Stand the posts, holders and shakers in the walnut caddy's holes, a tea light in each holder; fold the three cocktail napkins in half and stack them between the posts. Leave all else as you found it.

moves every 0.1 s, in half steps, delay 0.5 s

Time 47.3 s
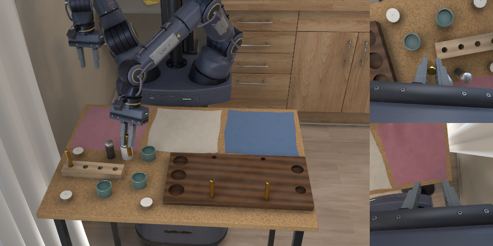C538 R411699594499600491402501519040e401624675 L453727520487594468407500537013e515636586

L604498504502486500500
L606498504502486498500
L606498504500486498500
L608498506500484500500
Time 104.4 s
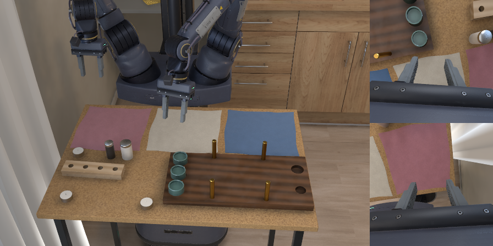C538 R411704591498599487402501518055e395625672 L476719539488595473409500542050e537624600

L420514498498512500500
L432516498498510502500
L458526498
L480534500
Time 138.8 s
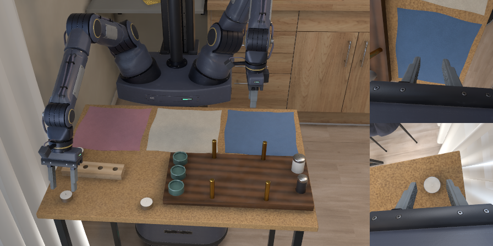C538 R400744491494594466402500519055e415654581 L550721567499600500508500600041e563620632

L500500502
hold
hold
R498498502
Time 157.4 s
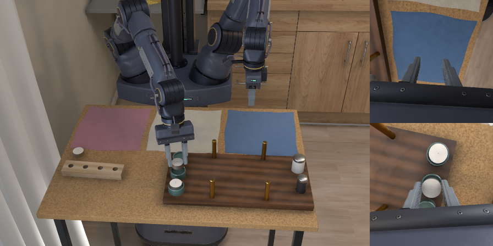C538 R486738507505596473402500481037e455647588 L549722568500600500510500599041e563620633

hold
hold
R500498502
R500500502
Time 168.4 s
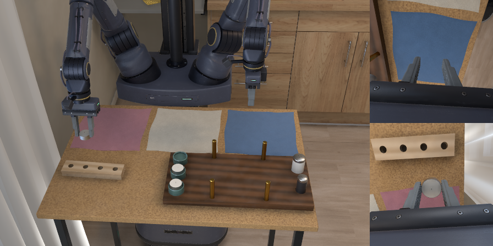C538 R417732538498598483400499508037e418625610 L549722568500600500510500599041e563620633

R602500480500488500500
R602500480500488500500
R602498480498488500500
R600498480498488498500
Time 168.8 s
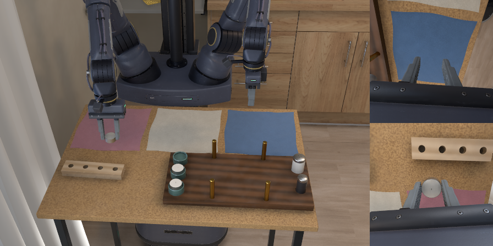C538 R437732535499598483400499500037e429627606 L549722568500600500510500599041e563620633

R598500482500488498500
R592500482500490500500
R580500486500492500500
R564500490500492500500
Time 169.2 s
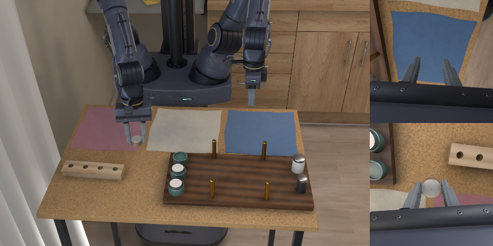C538 R461732529501598483400499491037e440630601 L549722568500600500510500599041e563620633

R548502492498494498500
R528508494
R510514498
hold
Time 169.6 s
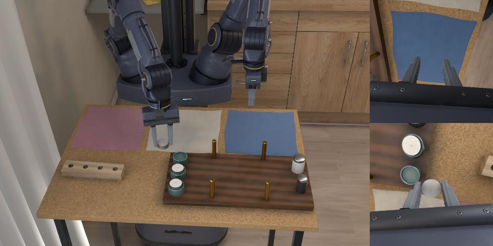C538 R481732525502599483401499483037e450636597 L550722568500600500510500599041e563620633

hold
hold
hold
hold
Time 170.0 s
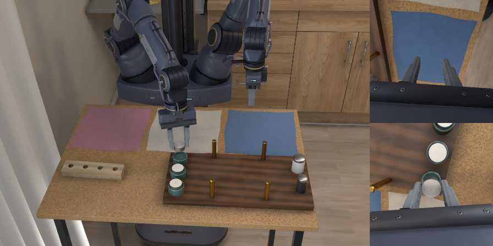C538 R488734523503598482402500481037e454639595 L550722568500600500510500599041e563620633

hold
R496500502
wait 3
R498504504
R498510504
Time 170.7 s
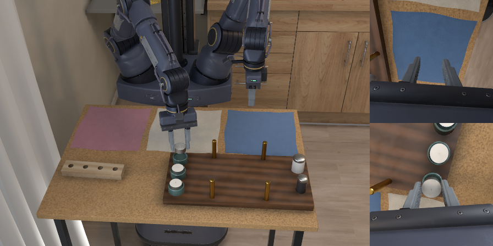C538 R488735523503598482402500481037e454639595 L550722568500600500510500599041e563620633

R496516502
R496520502
R496518504
R498514504
hold
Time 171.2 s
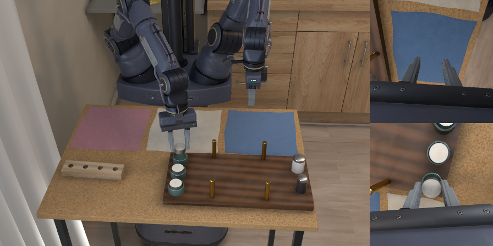C538 R488736523503598482402500481037e454640594 L549722568500600500510500599041e563620633

hold
hold
hold
R498498500
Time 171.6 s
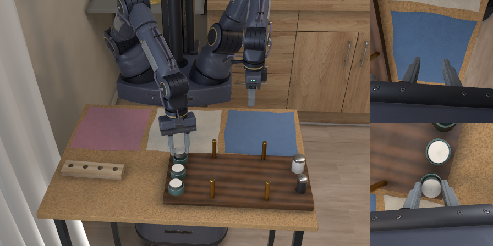C538 R488740523503598482402500481037e455641593 L549722568500600500510500599041e563620633

R500500500
R500502502
R498504502
R498504502
R498504502
R498504502
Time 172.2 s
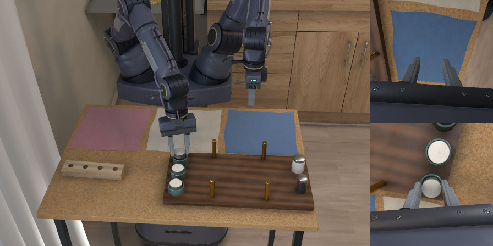C538 R488740523503598482402500481037e455641593 L549722568500600500510500599041e563620633

R498504502
R498504502
R498504502
R498506502
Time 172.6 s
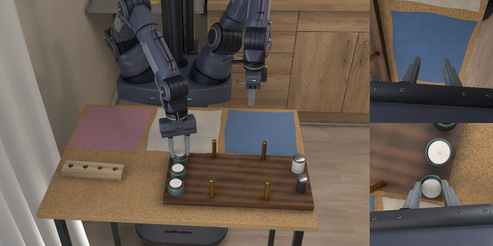C538 R488741523503598482402500481037e455642592 L549722568500600500510500599041e563620633

R498506502
R498498502
hold
hold
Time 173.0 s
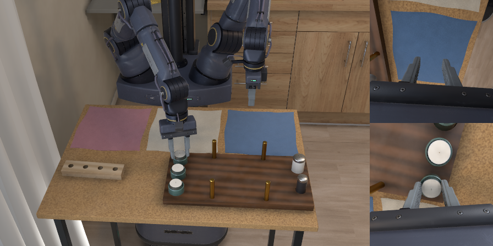C538 R488743523503598482402500481037e456642592 L549722568500600500510500599041e563620633

hold
hold
hold
R498498502500500502513
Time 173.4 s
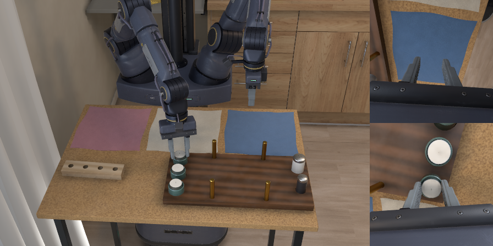C538 R488743523503598482402500481037e455642592 L549722568500600500510500599041e563620633

hold
hold
hold
hold
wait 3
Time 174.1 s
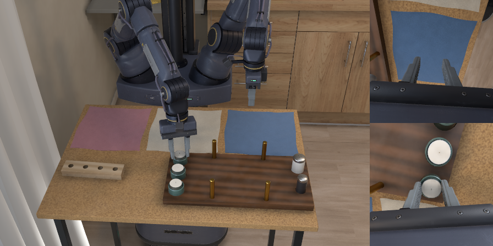C538 R488743523502598483402499481050e456642592 L550722568500600500510500599041e563620633

R500490502
R500478502
R498464504
R498454504
R498450510500506498500
R500456516502512498500
R500470522502522498500
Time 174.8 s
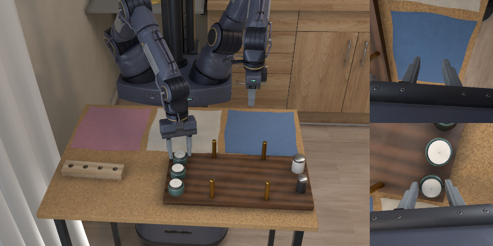C538 R488741523502598483402499481050e456642593 L549722568500600500510500599041e563620633

R500484526502530498500
R502492532502532498500
R502492532502532498497
R502492534504534498500
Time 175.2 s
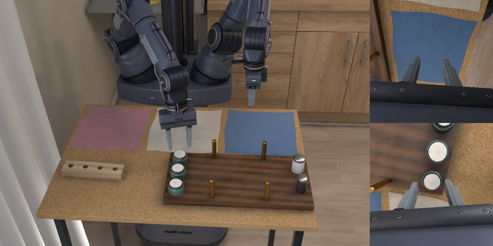C538 R488731525503599483401500485050e454637597 L549722568500600500510500599041e563620633

R502494534504534498500
R502494532502532498500
R502492532502532498500
R502492534502534496500
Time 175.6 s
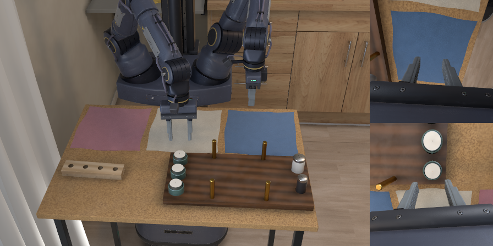C538 R489729532500599484401502511050e457634602 L550722568500600500510500599041e563620633

R502494534502534496500
R502494534504532498500
R502494534504534498497
R502492532502534498497
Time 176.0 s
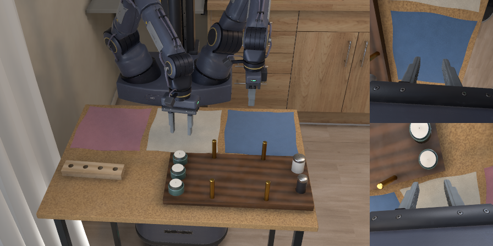C538 R490728537498599486405503532047e459632606 L549722568500600500510500599041e563620633

R502492534502532498500
R502492534504532498500
R502492534504534496500
R504494534502534496500
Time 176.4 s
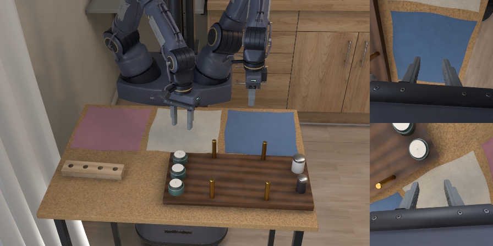C538 R491727545498599489419504558047e461629611 L550722568500600500510500599041e563620633

R502494534502534498500
R502494534502532498500
R504492534502532498500
R502492532504534498500
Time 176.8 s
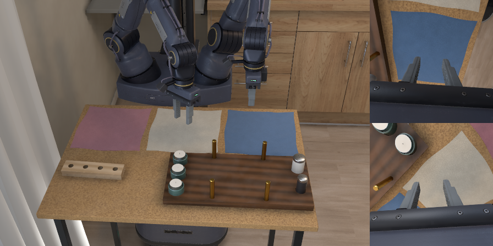C538 R491725551497600492433504574044e463627616 L550722568500600500510500599041e563620633

R502492534504534498497
R502494534502532498500
R504494534502532496500
R504494532502532498500
